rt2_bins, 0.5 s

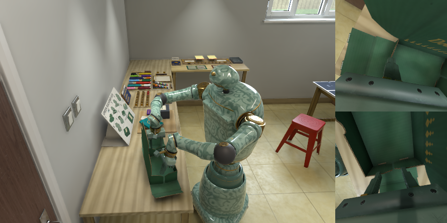R 499 -109 80, -2 0 -100, 99 -16 -1, 55. L 551 125 89, 34 -2 -94, -8 -100 -1, 0. Base. Camera 862 958 990, -33 -80 -50, -92 38 0

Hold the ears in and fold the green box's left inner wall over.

0 128 128 128 128 128 128 130 120 181 162 114 153 119 204 128 128 128
